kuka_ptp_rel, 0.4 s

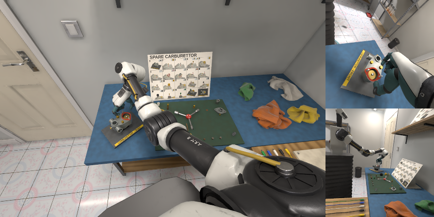R joints 53 -8 53 34 -106 -87, 571 -55 127, 1 2 -100, -22 98 2, 37, tips 15 11 113, 15 83 114, 6 44 74, -10 41 65, -21 39 59. Torso joints 395. Base. Head -26 49. Camera 69 -36 694, 58 -28 -76, -43 -90 1

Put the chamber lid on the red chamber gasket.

PTP_REL {A1 0.21, A2 -0.09, A3 1.88, A4 0.34, A5 -1.68, A6 1.32}
GRIP(37.6)
SET_ring({ring_x 0.0, ring_y -1.0, ring_z 0.7})
